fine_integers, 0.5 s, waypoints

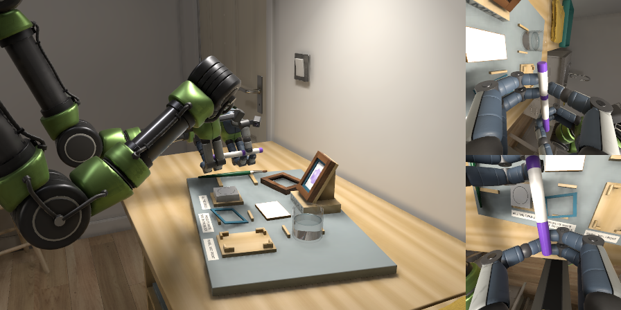R 493 95 992, 7 24 -97, 23 -95 -22, 0, tips 0 -4 125, 12 4 128, -12 4 127. L 589 103 1009, 23 -88 -42, 0 -43 90, 6, tips 0 12 128, 12 -12 130, -12 -9 130. Base. Camera 384 -812 1310, 17 94 -30, 98 -18 -2
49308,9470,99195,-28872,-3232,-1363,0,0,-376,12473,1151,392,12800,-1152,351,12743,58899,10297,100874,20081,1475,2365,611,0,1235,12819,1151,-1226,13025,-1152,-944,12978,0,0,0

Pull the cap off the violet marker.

49336,9450,99304,-28875,-3188,-1547,0,0,-906,12788,1152,842,12948,-1152,850,12978,58908,10316,100877,20088,1368,2416,0,0,86,12167,1151,20,12415,-1151,-30,12411,-15,-55,-2
